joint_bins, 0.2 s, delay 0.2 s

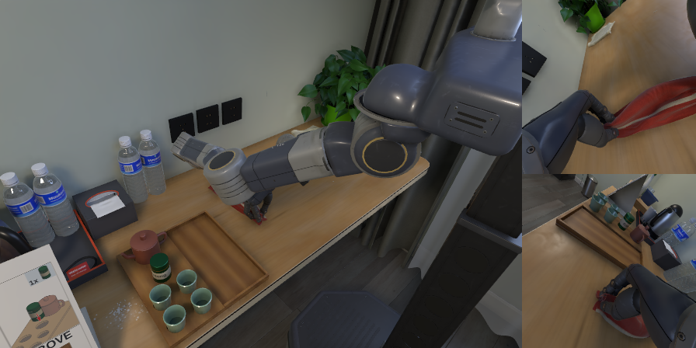R joints 0 42 -74 72 49 -50 -15, 395 168 768, 0 0 -100, 20 98 0, 3, tips 14 33 125, 25 49 125, 6 52 126, -10 40 59, -22 40 53. L joints 26 63 -85 35 109 -62 -85, 594 156 767, 0 0 -100, -18 98 0, 3, tips 16 -31 125, 23 -49 125, 5 -49 125, -10 -40 59, -21 -40 54. Torso joints 586. Base. Camera -76 690 1472, 53 -59 -61, -72 -69 4

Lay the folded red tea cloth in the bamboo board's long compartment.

128 133 131 138 127 117 136 0 128 128 128 128 128 128 128 128 128 128 128 128 128 129 127 137 134 127 146 123 125 141 0 128 128 128 128 128 128 128 128 128 128 127 127 128 128 127 128 128 128 128
